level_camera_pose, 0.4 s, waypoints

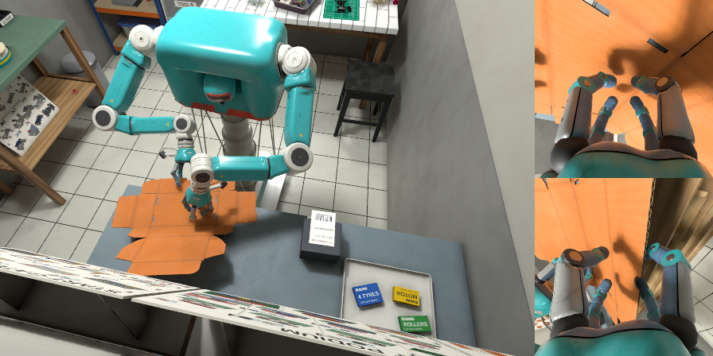R -312 958 605, 2 59 -81, 70 57 43, 54, tips 0 -34 123, 34 0 123, 0 34 123, -34 0 123. L -255 933 474, -26 95 -16, 95 21 -25, 30, tips 0 22 123, 22 0 123, 0 -22 123, -22 0 123. Base. Camera 1747, -1 84 55, 100 2 0
R422740401502559419570557543054t500500500i500500500m500500500r500500500 L436733368474595484595521475030t500500500i500500500m500500500r500500500 B500500500

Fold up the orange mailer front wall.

R417740401503559419570557544054 L436738368474595484595521476030
